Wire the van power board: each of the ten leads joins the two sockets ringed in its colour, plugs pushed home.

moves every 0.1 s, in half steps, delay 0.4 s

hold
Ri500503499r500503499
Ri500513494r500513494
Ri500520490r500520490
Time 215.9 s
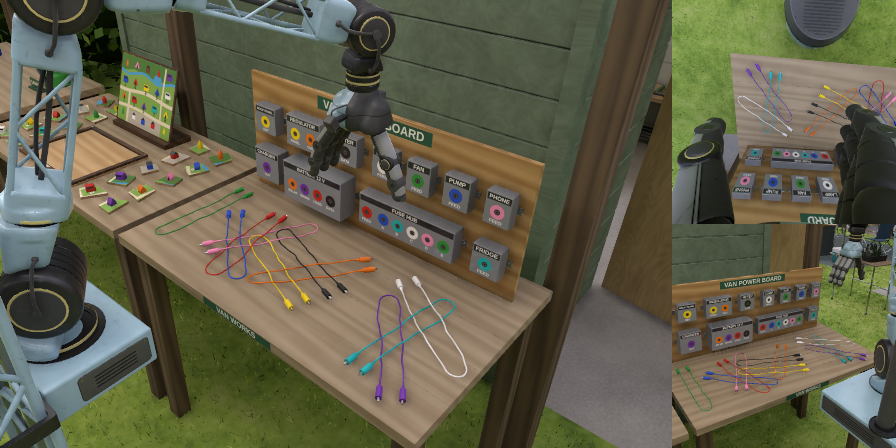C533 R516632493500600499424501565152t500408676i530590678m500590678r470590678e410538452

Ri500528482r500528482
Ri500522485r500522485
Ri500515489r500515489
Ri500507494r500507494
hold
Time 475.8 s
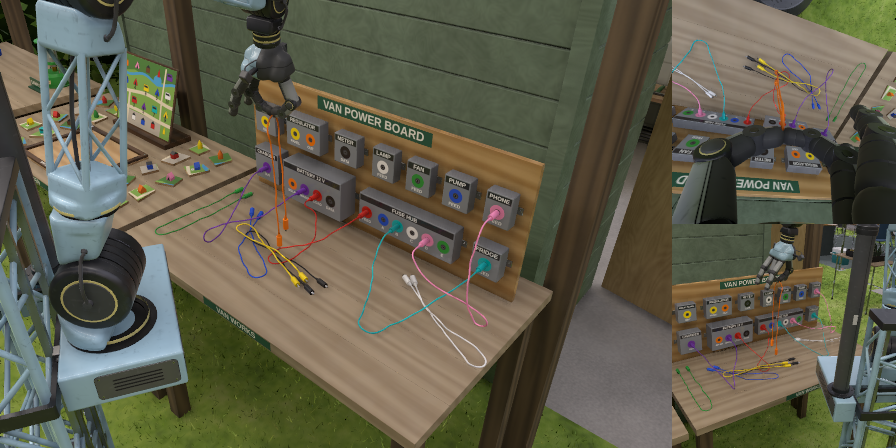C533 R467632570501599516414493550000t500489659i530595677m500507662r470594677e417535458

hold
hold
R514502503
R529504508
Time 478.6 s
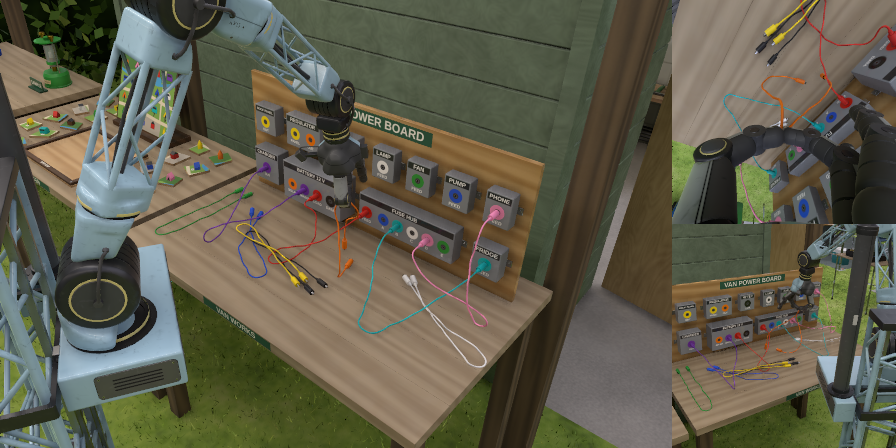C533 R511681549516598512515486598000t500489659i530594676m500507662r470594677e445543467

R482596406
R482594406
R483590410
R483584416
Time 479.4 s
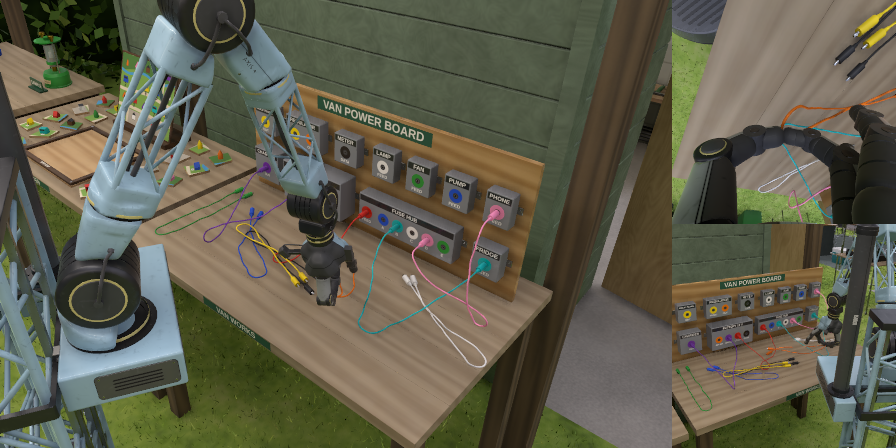C533 R503723509516598512520485597000t500489659i530594676m500507662r470594677e457549468

R491538460t500515488i500509496m500474478r500508496e519530550
R491528470t500499496i500520489m500497492r500520488e514524542
R495514486t500487500i500522486m500515498r500523486e507514523
R499502493t500484499i500522484m500518498r500520487e500502506
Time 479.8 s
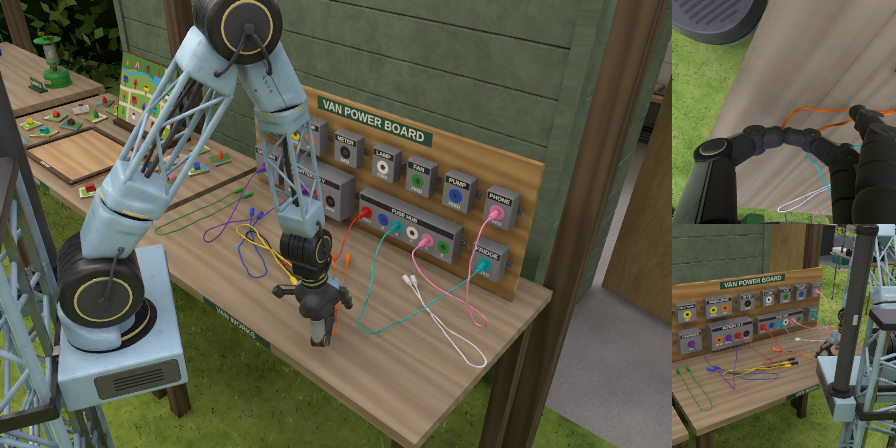C533 R500738494516598512520485597000t500489659i530594676m500507662r470594677e467556477

R501480499t500485501i500513490m500519501r500513490e482482484
R500460500t500492500m500508501r500508493e468464459
R500446500t500498500i500504497r500504496e459454437
R500444500e457454426
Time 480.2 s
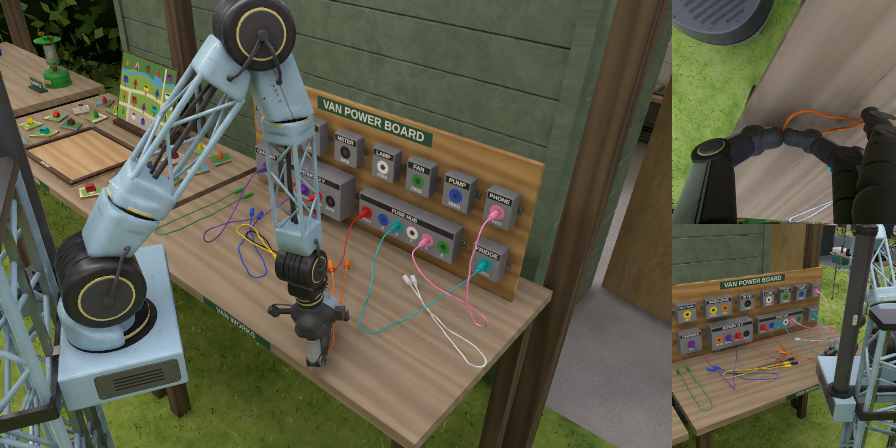C533 R499744488516598512520485597000t500487657i530610668m500509658r470610668e471561484

R500452500m500499500e465464432
R499466499e478476447
R500484500e491488470
Re499496487
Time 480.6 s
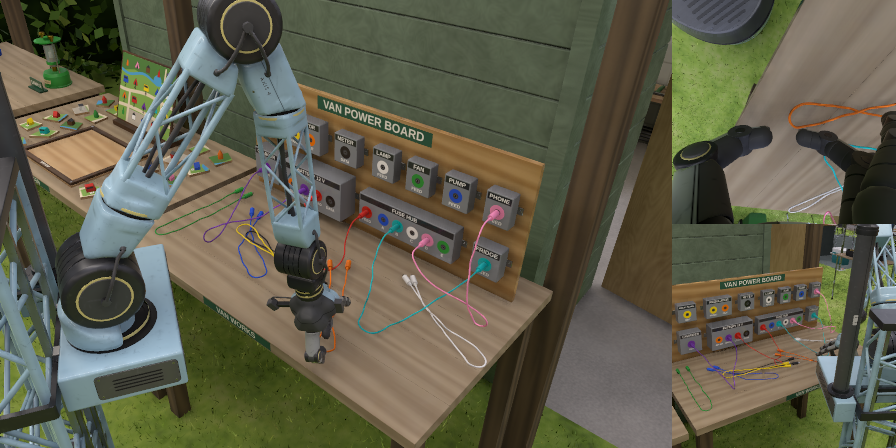C533 R499737487516598511520485597028t500474657i530624658m500525660r470624658e465555476

R500500500
hold
hold
hold
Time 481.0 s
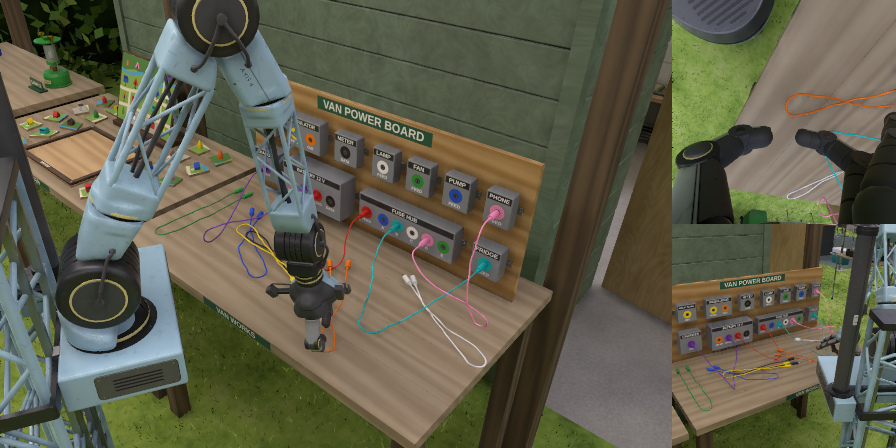C533 R499729487516598511520486597027t500474658i530625656m500524660r470624657e459549466

hold
R499500501
R499502501
hold
hold
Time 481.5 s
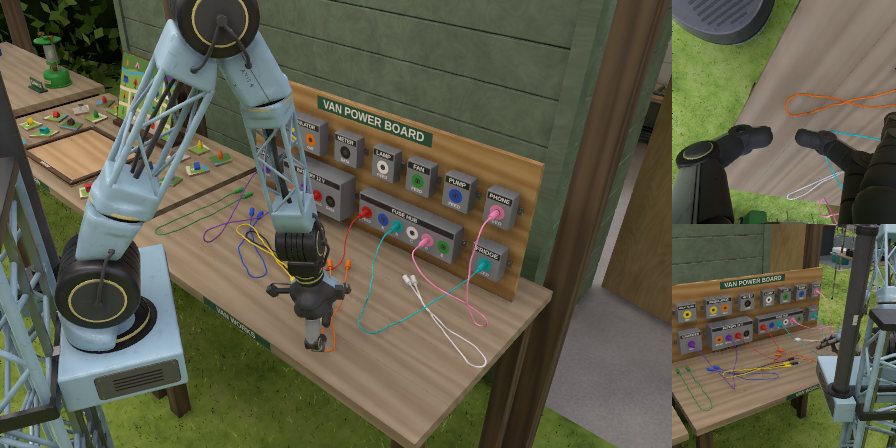C533 R499729487516598511520486597026t500474658i530625656m500524660r470624657e459549465

R500500500
hold
R505498512
R511496530
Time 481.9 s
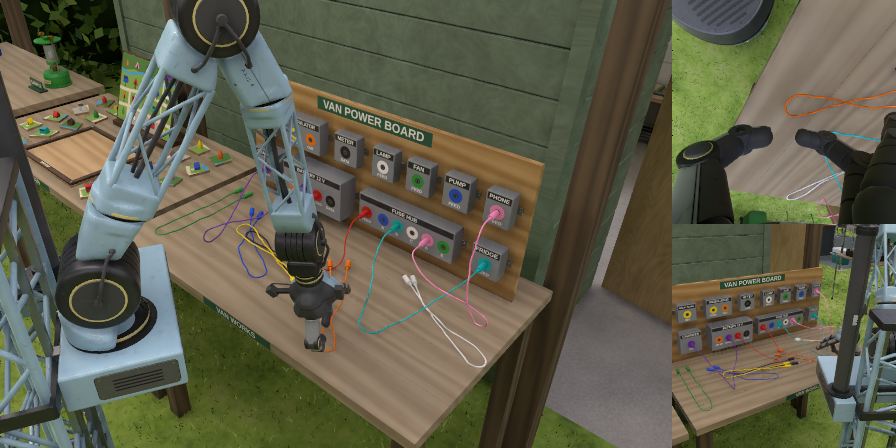C533 R499729488516598511520485597026t500474658i530625656m500524660r470624657e459550466

R516492559499494499500
R514488587499482499500
R512486603499464499500
R517486601500446497500
R518486600500434497500
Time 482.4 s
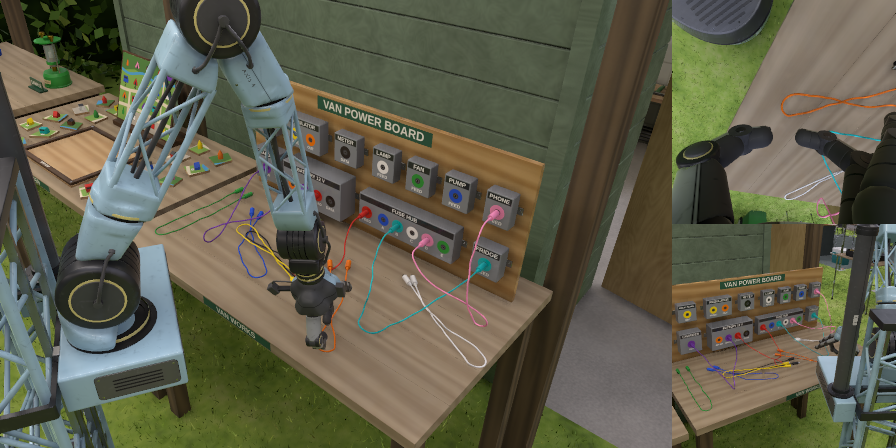C533 R500729490516598511520485597026t500474658i530625656m500524660r470624657e460550466

R518486600502430496500
R519488601502428496500
R519488601502428496500
R519488601504428496500
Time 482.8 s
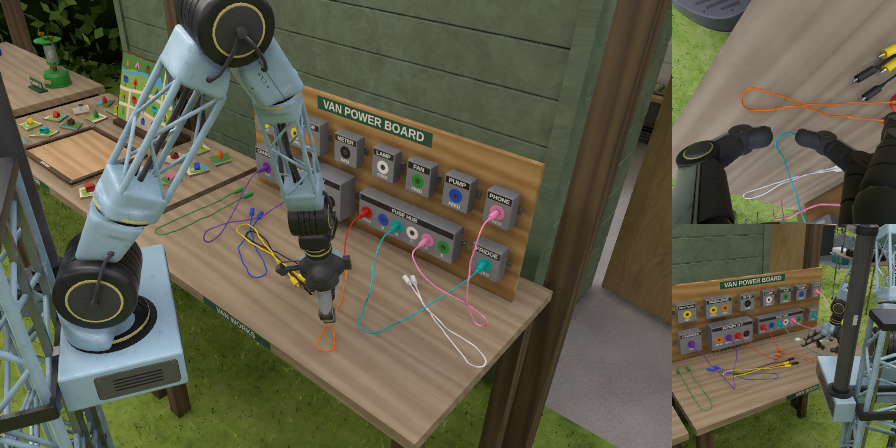C533 R503726510515598514495487599026t500474658i530625656m500524660r470624657e465552463

R519488601504428496500
R519488599504428496500
R518492600506430497500
R518504597506434497500
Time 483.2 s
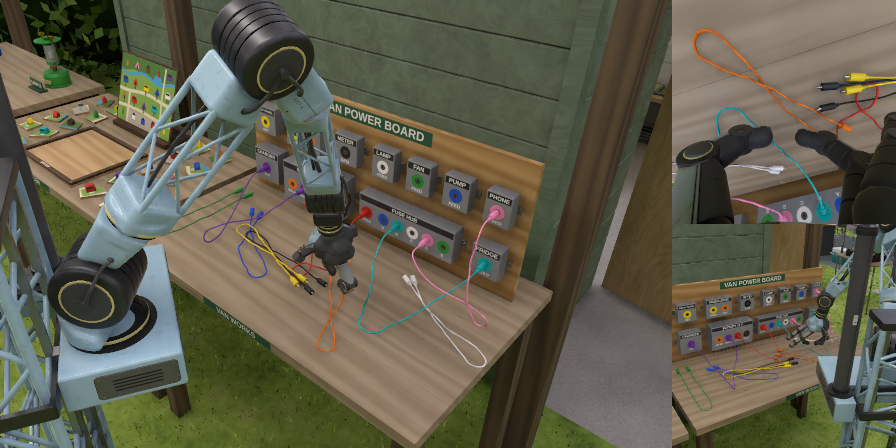C533 R507723532509598519446489583026t500474658i530625656m500524660r470624657e480562454

R518526591506446497500
R515546579504462499500
R509558551501482499500e539568540
R504558526501494499500e524546532
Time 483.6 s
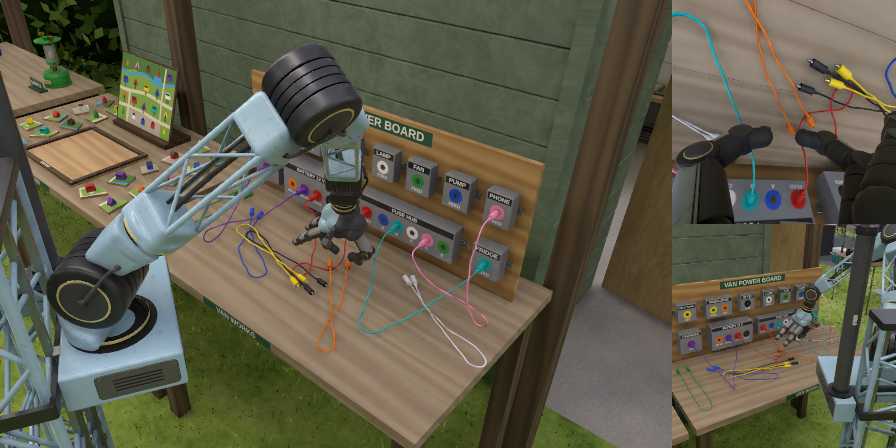C533 R511721553500597524411489544026t500474658i530625656m500524660r470624657e497579449

R501548510e512524522
R500532500e505512512
R499514499e501504504
hold
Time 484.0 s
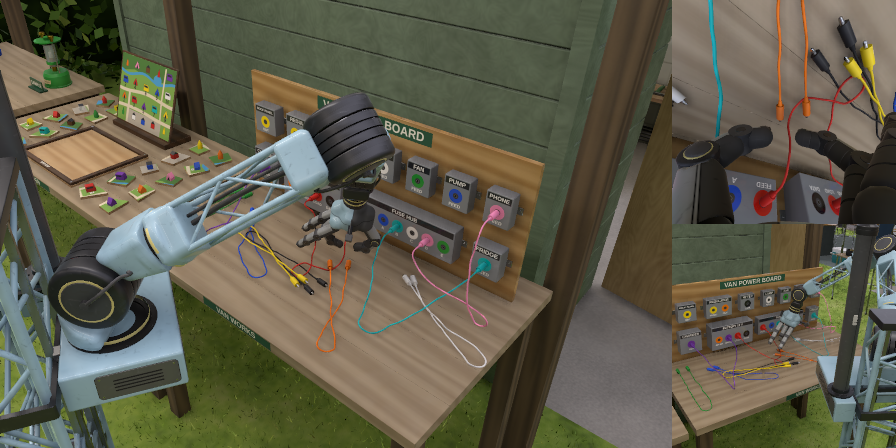C533 R514729569493597524402489516026t500474658i530625656m500524660r470624657e510597456

hold
hold
hold
hold
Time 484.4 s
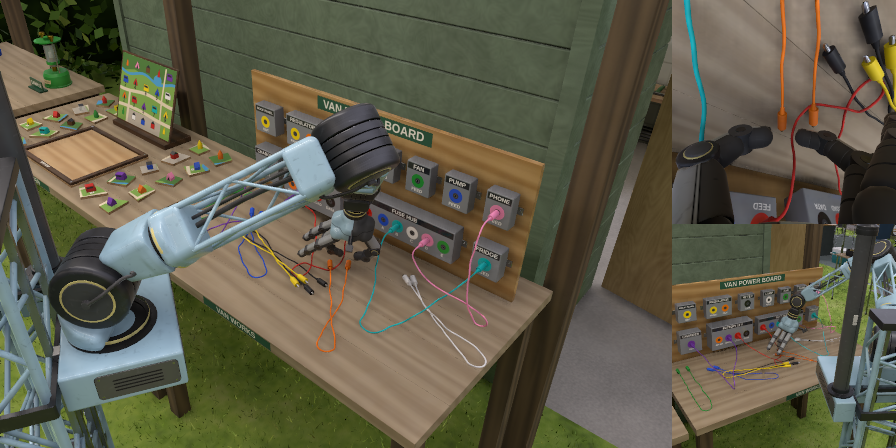C533 R514736571494597525402489516026t500474658i530625656m500524660r470624657e512602460

R501500499
hold
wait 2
R499510501500498497500
R499520501
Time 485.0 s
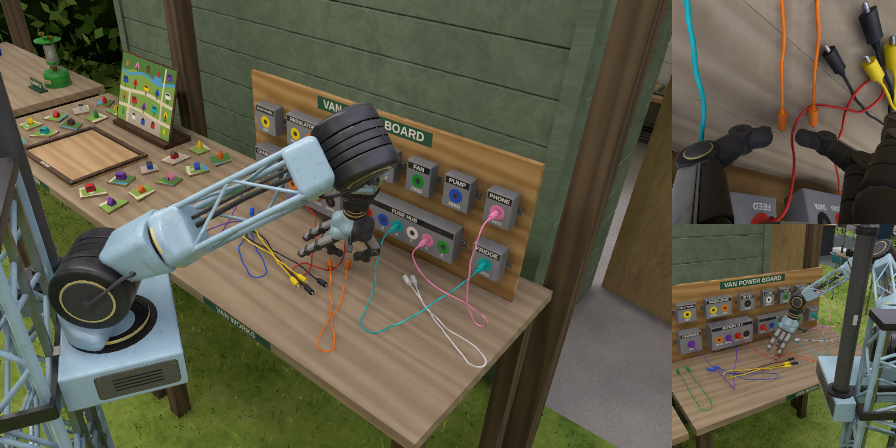C533 R514736571494597525402490516026t500474658i530625656m500524660r470624657e512601460

R497530503499498496500
R500534503500498494500
R499532501
R500524500
R501518499
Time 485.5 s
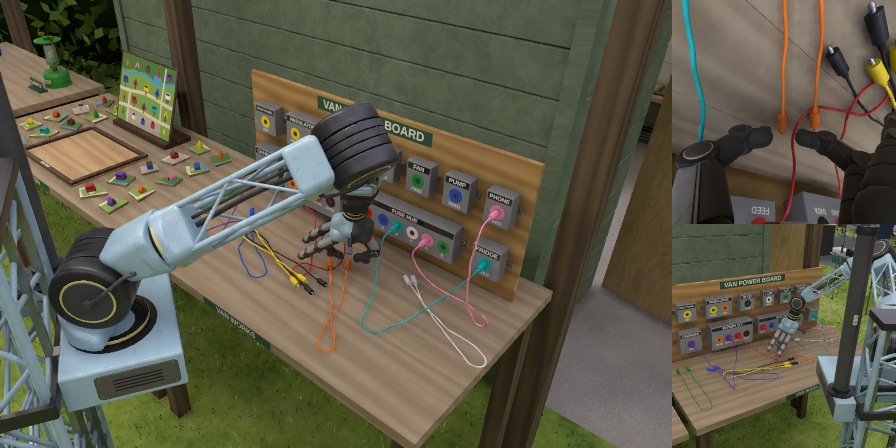C533 R514738571495597525402491515026t500474658i530625656m500524660r470624657e512602461

R500514500
Rm500500501
Rt500503500m500498501
Rt500505500m500497502
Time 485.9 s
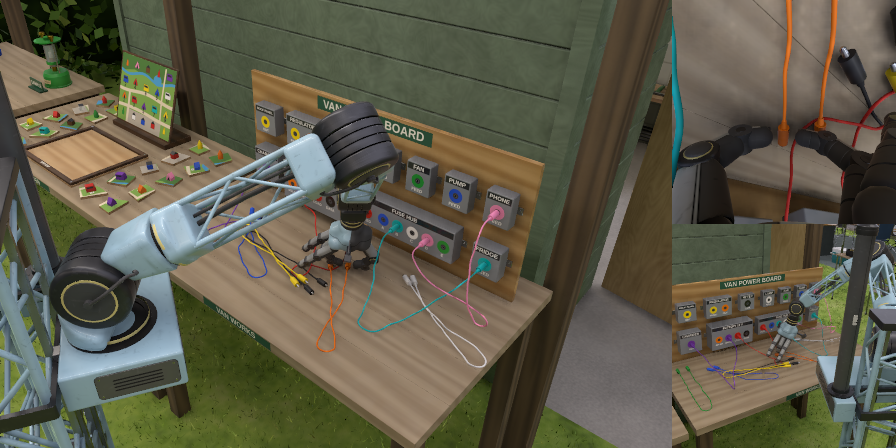C533 R514745571497597525401493514026t500474658i530625656m500524660r470624657e512603465

hold
R500508500t500504500m500497501
Rt500503500m500496501
Rt500503500
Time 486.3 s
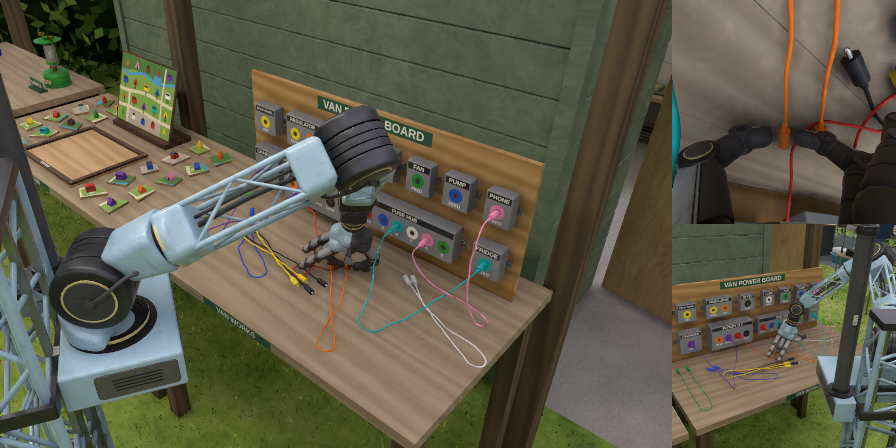C533 R514746571496597525401492514025t500474658i530625656m500523659r470624657e513605465

Rt500503500
Rt500503500m500496501
Rt500503500
Rt500504500m500496501
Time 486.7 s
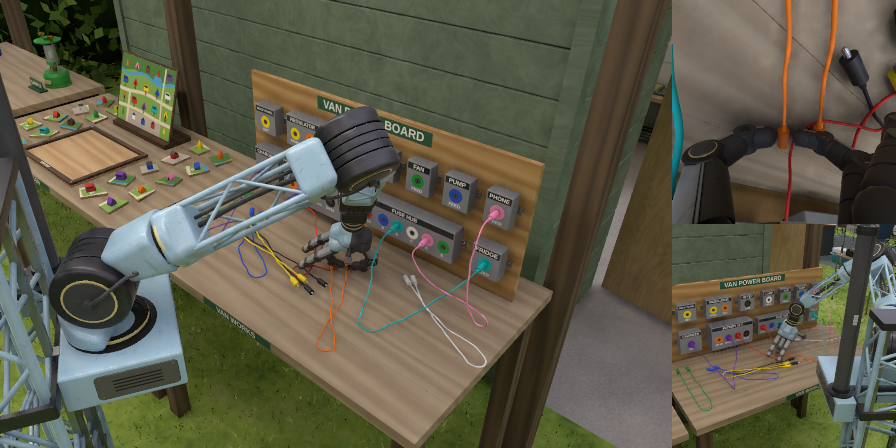C533 R514746571496597525401492514018t500479658i530625656m500520659r470624657e513605464

Rm500496501
Rt500504500
Rt500501499i500499501m500499500r500500501
Rt500503498i500495504m500496498r500496503
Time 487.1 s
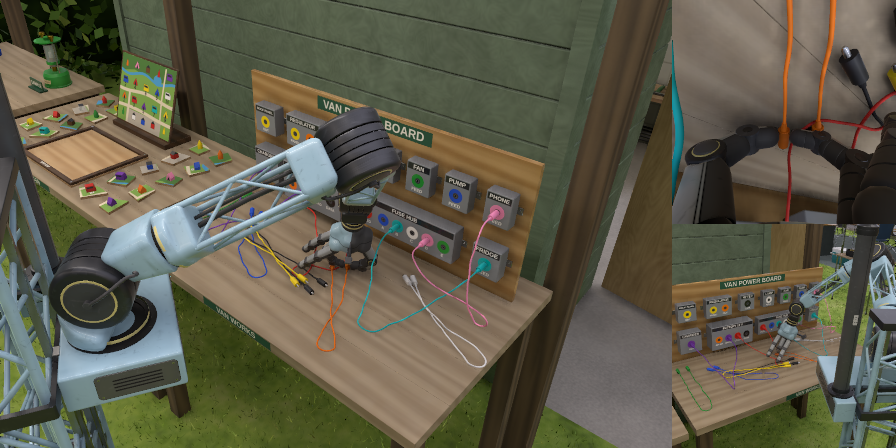C533 R514745571495597525401492514012t500482658i530625656m500517659r470624657e513605464

Ri500493506r500494505
Ri500493506r500493506
Rt500503498i500493506m500495499r500495504
Ri500492506m500494498r500493505
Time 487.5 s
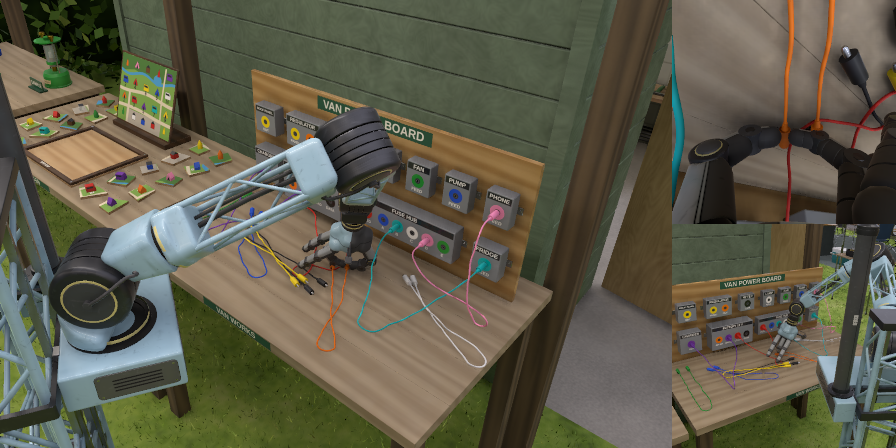C533 R514745571495597526401492514008t500484659i530625657m500516660r470625657e513605464

Rt500504498m500493498r500492506
R501504499t500504497i500497502m500493497
R501490499t500505497i500497502m500492497r500498502
R497468497m500491496r500501499e488474492
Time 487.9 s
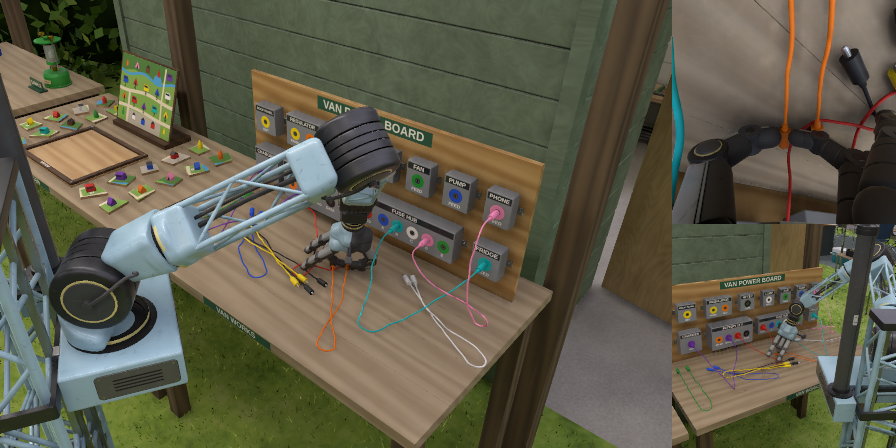C533 R514745571495597525401492514007t500484658i530618663m500515659r470618662e513605464

R490442492t500506497
R480422478t500507496i500498501m500489495r500499500
R466410466i500496503r500497502
R446414471499502496500t500508496i500494503m500488494r500495504e456426464
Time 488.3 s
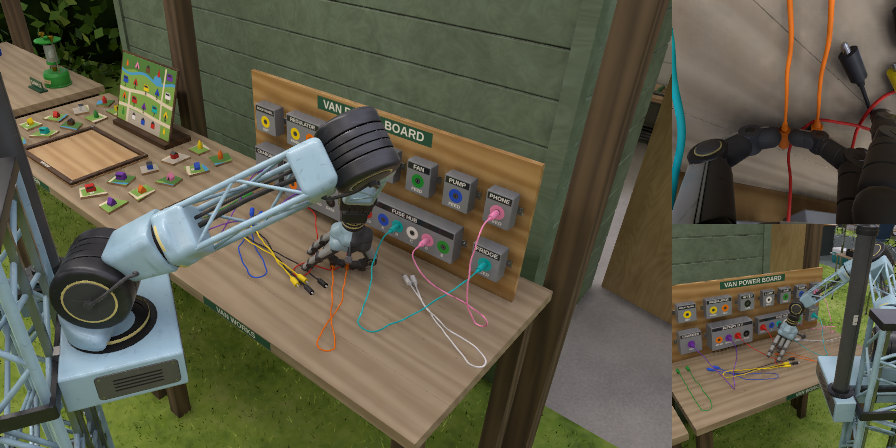C533 R514745571496597525401492514007t500484658i530614665m500515659r470611668e513604464

R425426492498508491500t500508495i500495503m500487493r500495503e445420505
R418446517495512488500t500509495m500486493r500497502
R426470535495512486500i500501500m500485492r500499500
R440488541494514484500t500510494r500502499
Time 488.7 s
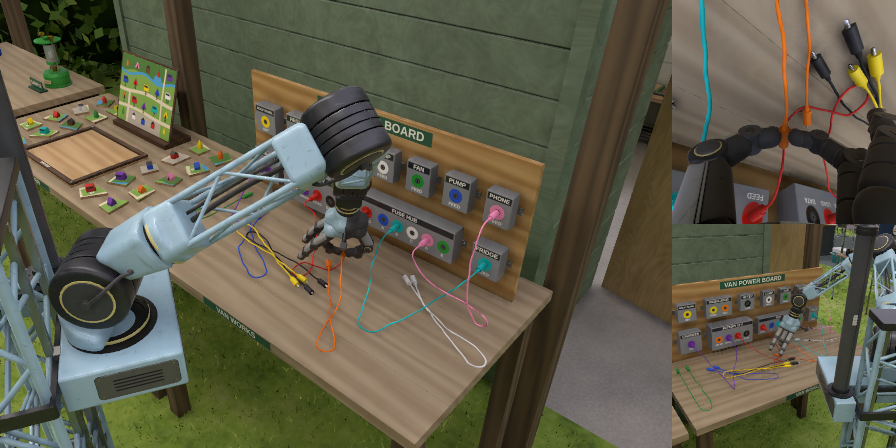C533 R510730567497597525401494514007t500484658i530611667m500515660r470611667e507592458

R446494541494514484500i500502499m500484491
R444496543494514484500t500511493r500502499e439472591
R447500543494514484500m500483490e446486587
R451502544492514483500e451494585
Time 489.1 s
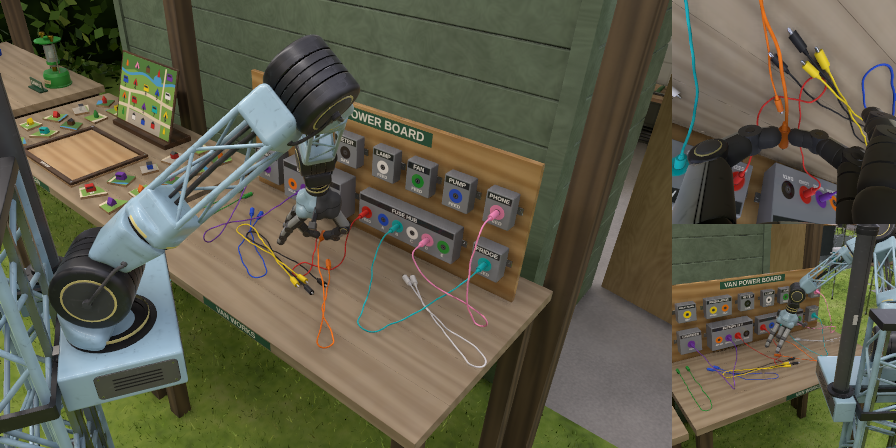C533 R494718569507597523402502521007t500484658i530607670m500515660r470606670e493575465

R448500544492514483500t500512492i500499500m500481489e452502584
R444500546492516483500e454508586
R444500548491516481500t500513492m500480488r500499501e455516590
R441502551491516481500e455524593
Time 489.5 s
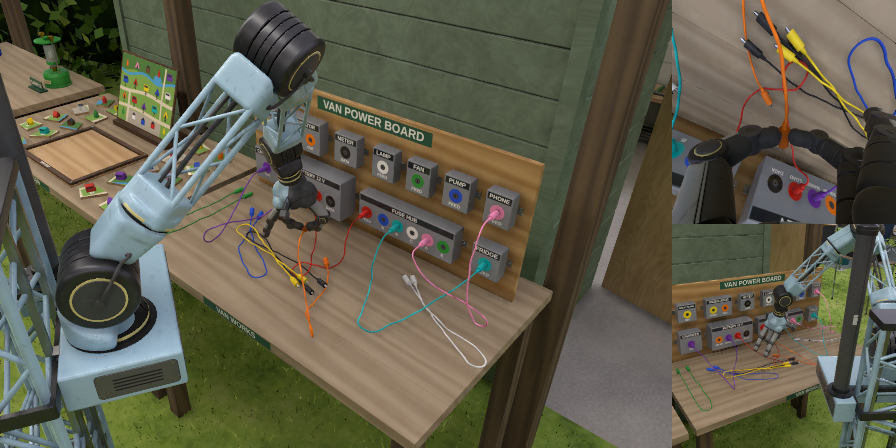C533 R483717578521596517406514531007t500484658i530609669m500515660r470608669e480569485

R438502554491518481500t500514491i500499501m500478487r500498501
R437502555488518481500
R435502559488518481500t500515490i500498501m500477486
R435504565485520481500t500516490i500496502m500477485r500497502
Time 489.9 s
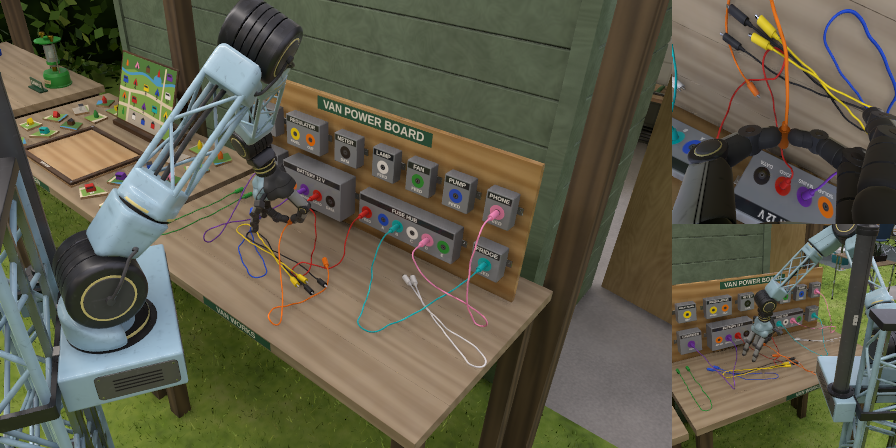C533 R472717588534594509413528541007t500484658i530607669m500515660r470609669e470570503

R437504571485522481500t500515490i500494503m500478486r500494503e439570605
R454508583487518482500t500517489i500493504m500475484r500493504e444582599
R481514595489514485500m500474483e452590590
R510518591493510490500t500518489i500496502r500496502e467582571
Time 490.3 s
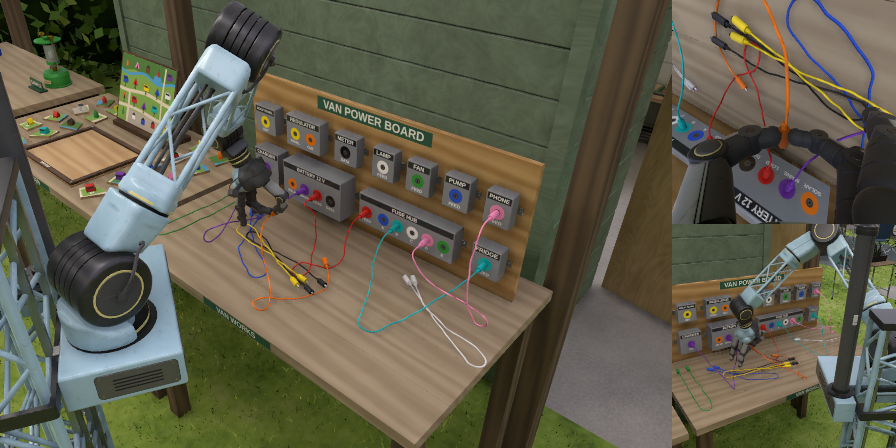C533 R459718600547588496424543549007t500484659i530607670m500515660r470606670e459578523

R532520577t500518488m500473482r500497501e486566548
R543516559500500497500t500519487m500472481e500548527
R540512547i500501500m500471480r500501500
R534510537t500520487i500502499r500502499
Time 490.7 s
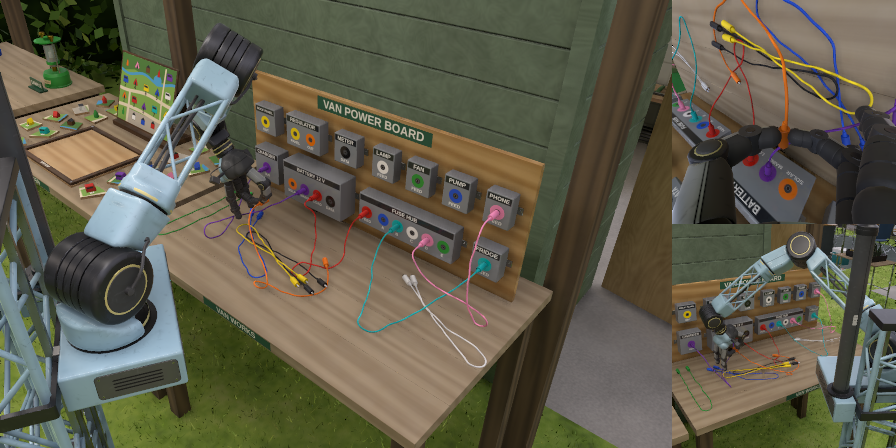C533 R450719617556581480437556554007t500485659i530599674m500515660r470600674e448594544

R527508527t500520486m500470479
R516504515t500519487i500498501m500472481r500498501
Rt500516490i500494503m500476485r500494503
Rt500512492i500493503m500481489r500493503
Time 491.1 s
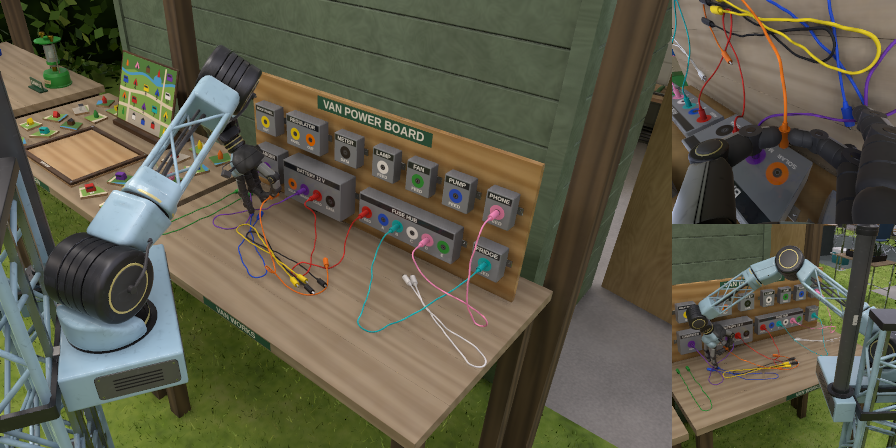C533 R457723630557579477440559554006t500485659i530598675m500515660r470598675e446607552

R501498499i500496502r500496502
Rr500499500
hold
hold
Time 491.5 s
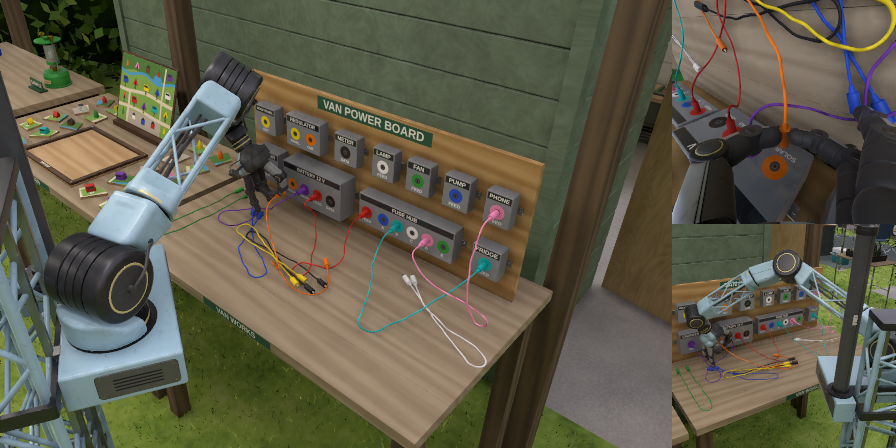C533 R461724634557579478440559554006t500485659i530597675m500515660r470597675e446610553

R500498500
R503496503
R504492504500502503500
R505492506i500501499r500501500
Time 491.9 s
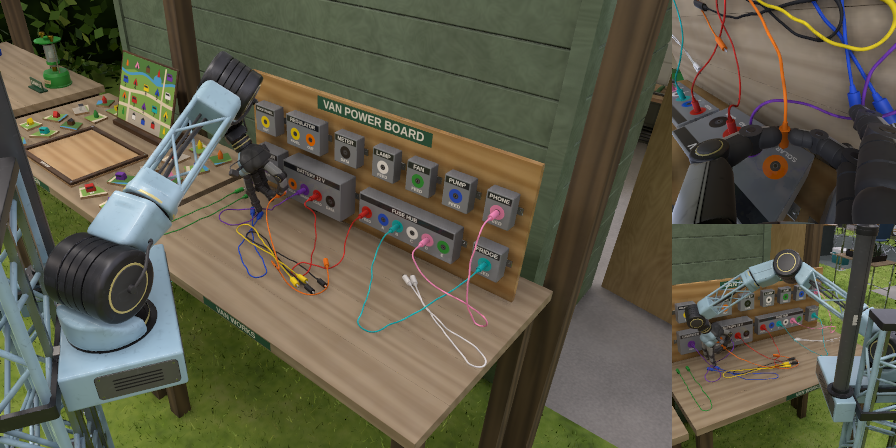C533 R461724634557579478440559554006t500485659i530594677m500515661r470593677e446609553

R505490506
R504490504
R505490506
R505492506499500501500
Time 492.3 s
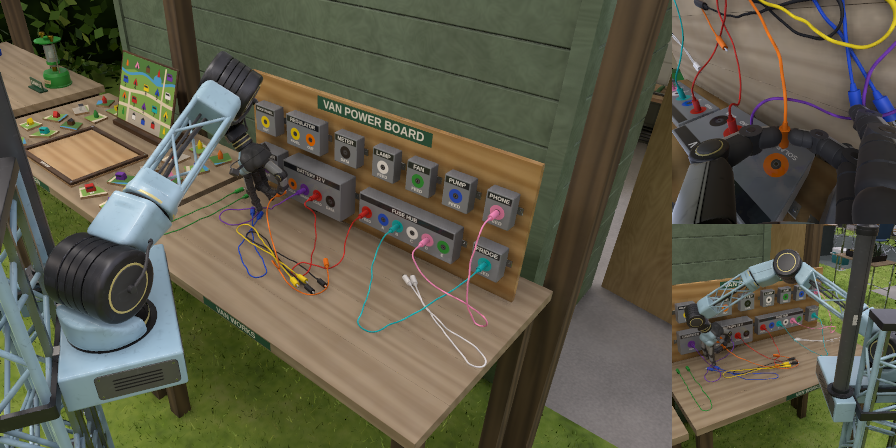C533 R461723635557579478439558554006t500485659i530594677m500515661r470593677e446609553

R505492506500500503500
R505490506
R505490506
R505494506
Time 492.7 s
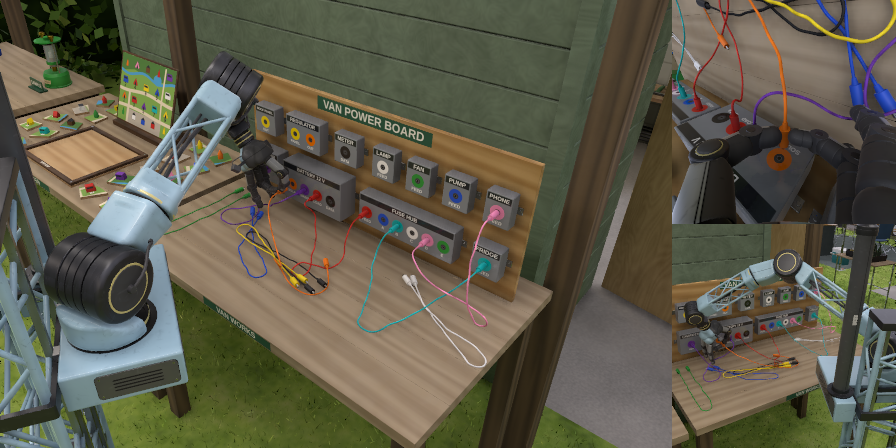C533 R463721636556580477439558554006t500485659i530595676m500515661r470594677e446609553

R508498506499500501500
R510500505
R510502505
R508502506
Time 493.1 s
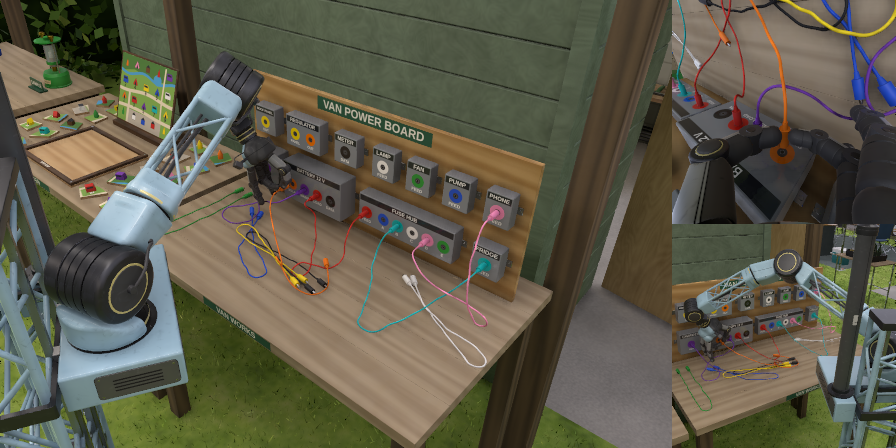C533 R464720638555580477439557554006t500485659i530595676m500515661r470594677e447609553

R508502506
R510500508
R511500509t500515490m500477486
R509500510t500517488m500474483
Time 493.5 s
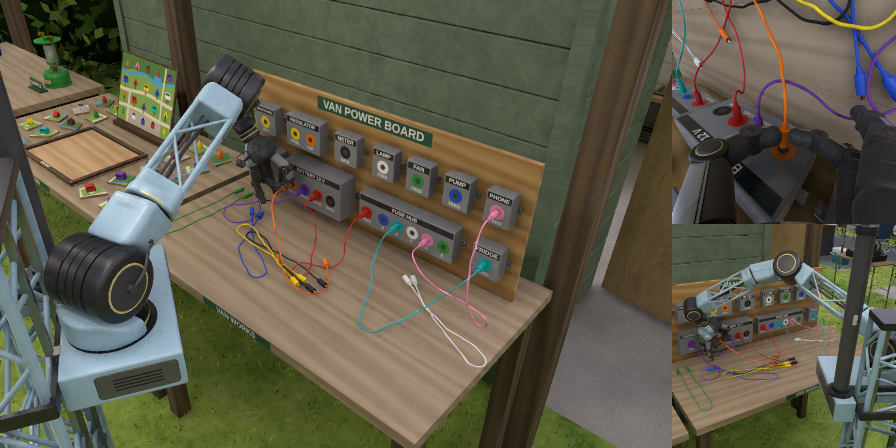C533 R465720639555581477438557554006t500485659i530595676m500515661r470594677e447611553

R509500510t500519487m500471480
R508500509t500515491m500478486r500501499
R510500508t500515491i500502500m500478486r500502499
R507502505t500515491i500503499m500477485r500503498
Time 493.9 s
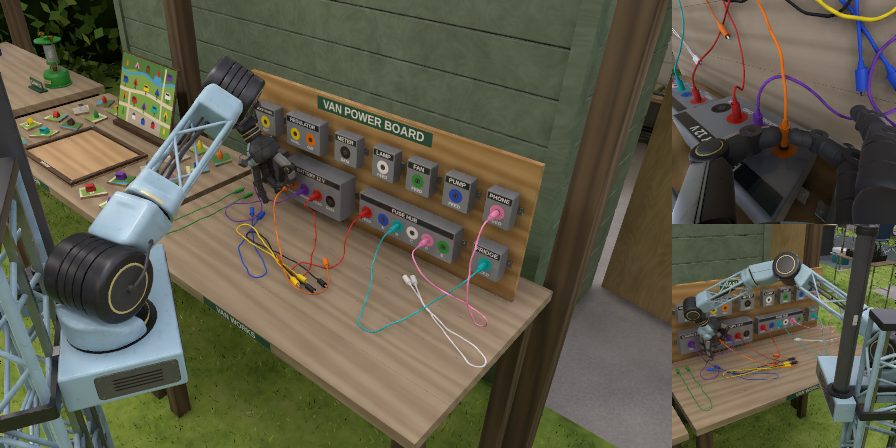C533 R467720640554581477438557554006t500485659i530595676m500515661r470594677e447612554

R507502505t500516490m500476484r500504498
R500500500500500500500
Rt500517490m500475483
Rt500517489m500474482
